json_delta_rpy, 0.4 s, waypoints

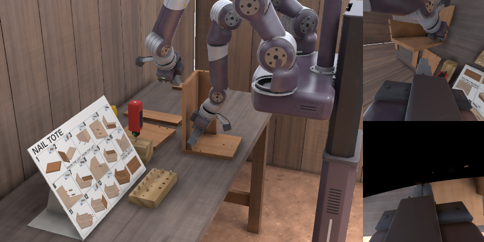R 381 4 815, 43 2 -90, 5 -100 0, 6. L 411 93 1074, 1 -65 -76, 2 76 -65, 0. Base. Camera -181 1560 1663, 33 -85 -42, -93 -36 0

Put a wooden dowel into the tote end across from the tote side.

{"right": {"position": {"x": 3.2, "y": -0.8, "z": -7.8}, "grip": 0.00}, "left": {"position": {"x": 0.1, "y": 0.0, "z": -0.1}}}
